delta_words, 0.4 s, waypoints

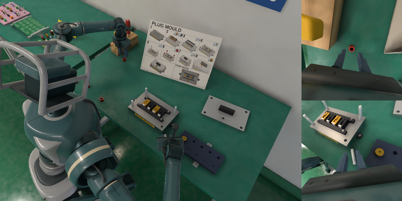R 94 888 474, -4 71 70, 100 0 5, 24. L -156 885 1062, 2 100 1, 78 -1 -63, 37. Base. Camera 944, 2 79 61, 100 -2 0

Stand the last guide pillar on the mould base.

R left 1 down 38 near 1 tipaway 0 L right 0
